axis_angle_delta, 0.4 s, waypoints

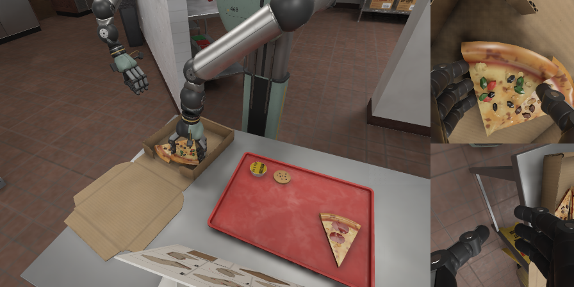R 477 -313 1016, 1 43 -90, 1 90 43, 29, tips 0 -25 145, 23 23 146, 0 22 146, -23 22 147. L 573 27 912, 10 -14 -99, 56 -81 17, 75, tips 0 50 145, 23 -46 147, 0 -42 147, -23 -38 147. Base. Camera 1025 495 1526, -59 -45 -67, -58 81 -3

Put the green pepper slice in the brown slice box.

right position: 0.0 0.0 0.0; rotation: -0.95 -0.31 0.00 0.1; gripper: 3.0; thumb: 0.0 -0.1 0.0; index: 0.0 0.0 0.0; middle: 0.0 0.0 0.0; ring: 0.0 0.0 0.0
left position: 0.0 0.0 0.0; gripper: 9.1; thumb: 0.0 0.8 -0.1; index: 0.0 -0.6 0.0; middle: 0.0 -0.8 0.0; ring: 0.0 -0.6 0.0
base: 0.0 0.0 0.0
